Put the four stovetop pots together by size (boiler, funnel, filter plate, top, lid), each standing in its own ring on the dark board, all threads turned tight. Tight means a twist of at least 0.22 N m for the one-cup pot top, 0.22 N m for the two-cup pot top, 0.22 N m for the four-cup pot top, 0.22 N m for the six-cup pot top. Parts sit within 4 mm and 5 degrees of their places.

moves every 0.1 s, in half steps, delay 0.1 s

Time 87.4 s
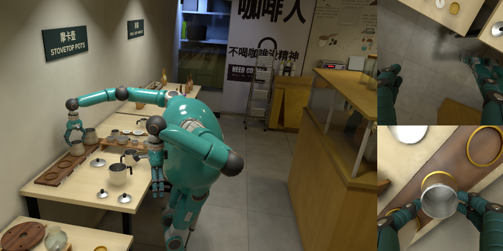C523 R340695633499600500422499438056t500461645i512535646m488534647e403630676 L477654477500600500476500597126t500575645i512426647m488426647e544627473

Rt500509499i500493499m500493499
Rt500501500i500499500m500499500
R500500500t500498500i500502500m500502500
Rt500498500i500503500m500503500
R500492500t500497500i500504500m500504500
R500484500t500494500i500508500m500509500
R500480500t500494500
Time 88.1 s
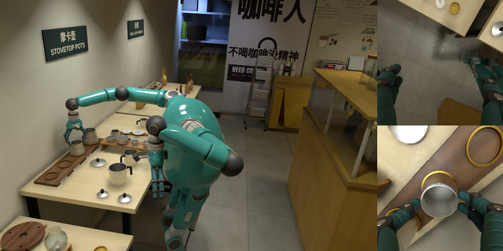C523 R340693633499600500422499438065t500457645i512539646m488539647e403629676 L477654477500600500476500597126t500575645i512426647m488426647e544627473

R500482500t500497500m500506500
R500488500
Rt500501500
hold
hold
R522492505500498500500t500492500i500509500m500509500
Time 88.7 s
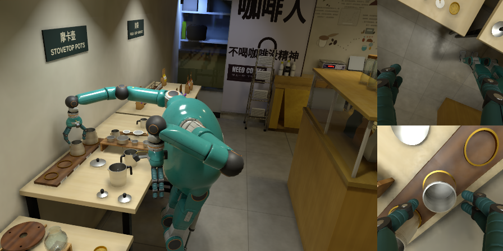C523 R340691633499600500422499438073t500454645i512544646m488544647e403628676 L477654477500600500476500597126t500575645i512426647m488426647e544627473

R545482513500494500500t500489500i500511500m500511500e515474557
R568474523498486499500i500510500e522466579
R584472528498476499500e530468587
R592474529500472500500e535474585
R593474527500470500500e539474576
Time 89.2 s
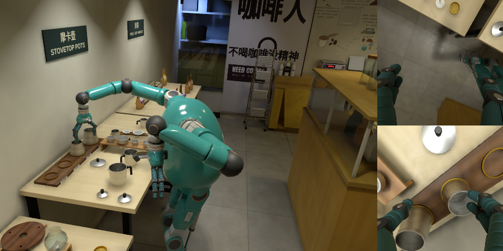C523 R359684639498600499433498426094t500444646i512555647m488555647e409620696 L477654477500600500476500597126t500575645i512426647m488426647e544628473

R594480530499470497500
R594482530499470497500
R594488530499470497500
R596496529499470497500
R596504529499470497500
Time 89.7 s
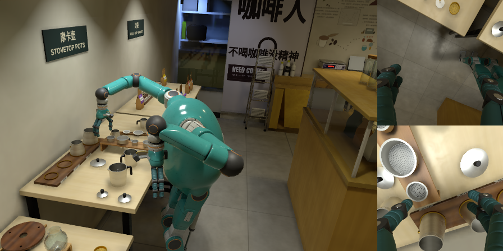C523 R384681647499600498456498410094t500443646i512555647m488555647e421616713 L477654477500600500476500597126t500575645i512426647m488426647e544627473

R595512528501470498500e547488549
R587520527501476498500
R576524522498484499500
R550522515
R523518508
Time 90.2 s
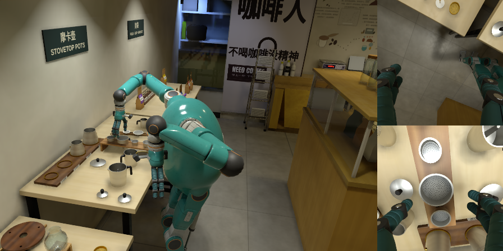C523 R405686653499600497473497404094t500443646i512555647m488555647e432615724 L477654477500600500476500597126t500575645i512426647m488426647e544627473

R506512502501500498500
R500504500
hold
hold
R498508499t500507500i500495500m500495500
R496518500
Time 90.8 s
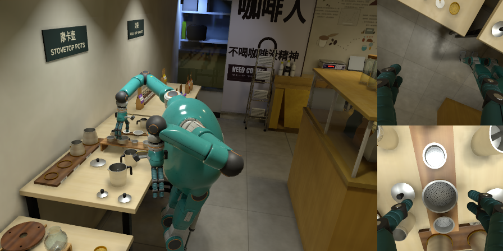C523 R406688653499600498473498404090t500446646i512553646m488553647e432616724 L477654477500600500476500597126t500575645i512426647m488426647e544627473

R496526500t500506500i500495500
R498530499t500502500i500495500m500495500
R500526500502500501500i500495500m500495500
R502518501t500501500i500495500m500495500
R500510500t500502500i500495500m500495500
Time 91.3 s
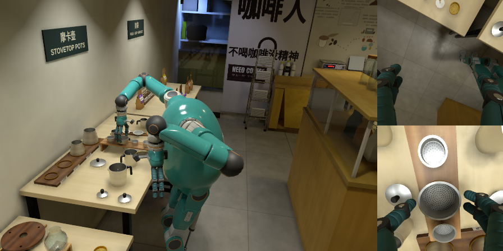C523 R405694653499600499473498404080t500450646i512547646m488547647e430619723 L477654477500600500476500597126t500575645i512426647m488426647e544627473

Rt500504500i500495500m500495500
R500500500t500504500i500495500m500495500
Rt500504500i500495500m500495500
Rt500503500i500495500m500495500
Rt500503500i500495500m500495500
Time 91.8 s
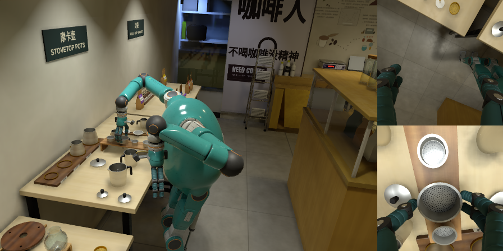C523 R405695653499600498473498404069t500454646i512540646m488540647e430619723 L477654477500600500476500597126t500575645i512426647m488426647e544627473

Rt500505500i500495500m500495500
Rt500499500i500495500m500500499
Rt500502500i500499500m500499500
Rt500506500i500497500m500496500
R500498500t500511499i500495499m500493499
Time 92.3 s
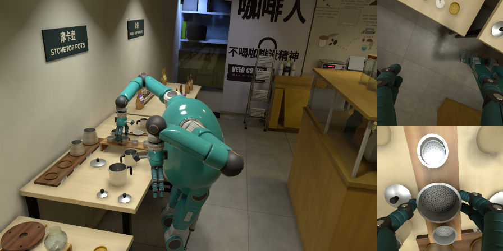C523 R405695653499600498473498404067t500455646i512538647m488539647e430619723 L477654477500600500476500597126t500575645i512426647m488426647e544627473

R500486500i500494499m500493499
R500468500t500510499i500492499m500492499
R498442499i500492499m500491499
R493424501
R470418509
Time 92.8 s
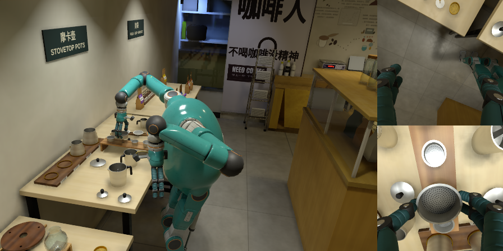C523 R405683653499600498473498404063t500457645i512537646m488538646e432614724 L477654477500600500476500597126t500575645i512426647m488426647e544627473

R444424519e506474496
R423438526e498480490
R413452530
R406466531
R403472532
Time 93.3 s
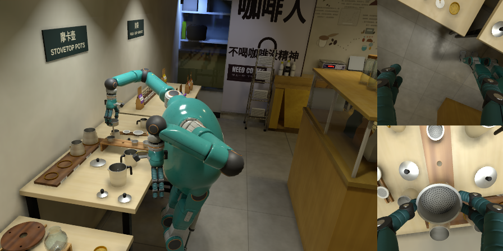C523 R385668660500600498473498404063t500457645i512537646m488538646e430611721 L477654477500600500476500597126t500575645i512426647m488426647e544627473

R401482531
R401492533
R401502533500500500500
R401510533e460512456
R406520531e460514452
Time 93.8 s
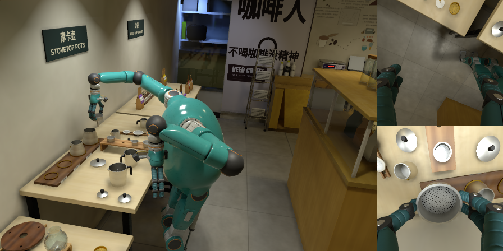C523 R358666669501600498473498404063t500457645i512537646m488538646e420614712 L477654477500600500476500597126t500575645i512426647m488426647e544627473

R416526527e462518453
R445526517
R474522510
R491508505
hold
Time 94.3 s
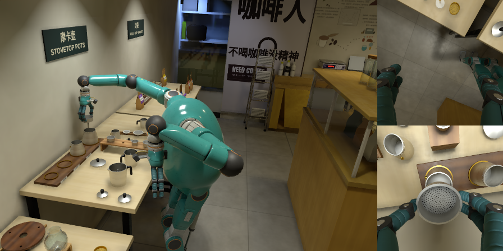C523 R345671673500600498473498404063t500457645i512537646m488538646e414618704 L477654477500600500476500597126t500575645i512426647m488426647e544627473

R501502498
hold
R500504500
R503520499500498504500
R508540497499498506500
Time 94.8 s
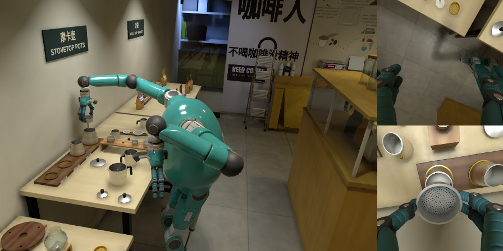C523 R346673673499600498474498404063t500457645i512537646m488538646e415618705 L477654477500600500476500597126t500575645i512426647m488426647e544627473

R512558498498500510500
R512564498498500510500
R507552499498500506500
R503534499
R503516499
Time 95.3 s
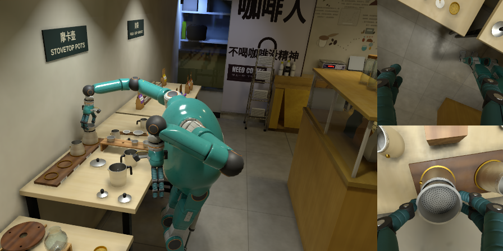C523 R347687672493600497474495404063t500457645i512537646m488538646e417623711 L477654477500600500476500597126t500575645i512426647m488426647e544627473

R503506499499500497500
R500502500499500493500
R498504499498500490500
R497508501
R497514501497500497500
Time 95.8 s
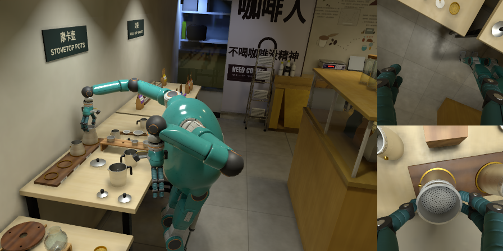C523 R347689672498600495473495404063t500457645i512537646m488538646e416625709 L477654477500600500476500597126t500575645i512426647m488426647e544627473

R498510499499500497500
R500504500
hold
hold
Rt500507500i500495500m500494500
R500504500t500502500i500498500m500498500
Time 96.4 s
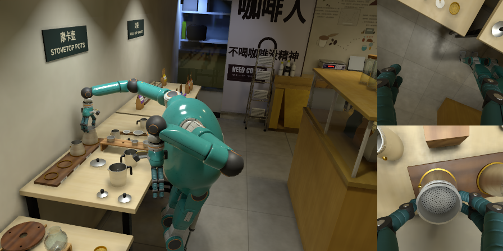C523 R347690672499600495473495404063t500457645i512536646m488538646e415626708 L477654477500600500476500597126t500575645i512426647m488426647e544627473

R500506500t500499500i500501500m500501500
R500508500t500498500i500502500m500502500
Rt500497500i500503500m500503500
Rt500496500i500504500m500504500
R499496502t500491500i500513500m500512500
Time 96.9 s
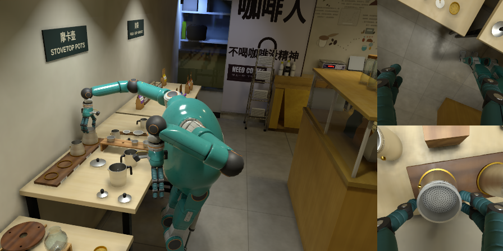C523 R347691672499600495473495404071t500453645i512540646m488541647e415626708 L477654477500600500476500597126t500575645i512426647m488426647e544627473

R499486502i500514500
R500478500t500497500i500509500m500507500
R500480500t500502500i500502500e501484498
R500488500
R500496500
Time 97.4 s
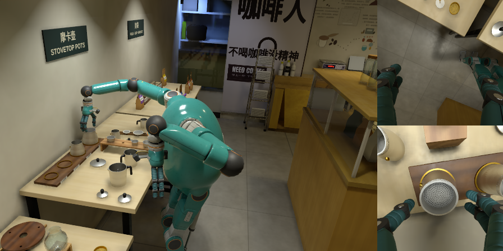C523 R347687672499600495473495404085t500448645i512551647m488550647e416623708 L477654477500600500476500597126t500575645i512426647m488426647e544627473

hold
hold
R520484513t500497500i500503500m500503500
R543470527500498500500
R568466545500496500500t500497500
R584474552501494498500
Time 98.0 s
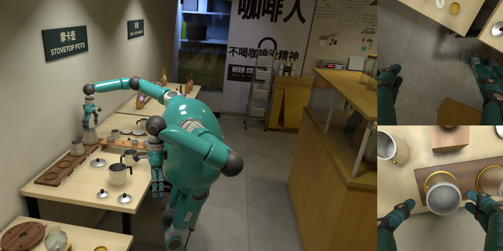C523 R353683676498600495474495403089t500447645i512553647m488553647e423620716 L477654477500600500476500597126t500575645i512426647m488426647e544627473

R593480558501494498500
R593488558501494498500
R593504558501492498500
R593518558501492498500
R591530557501492498500
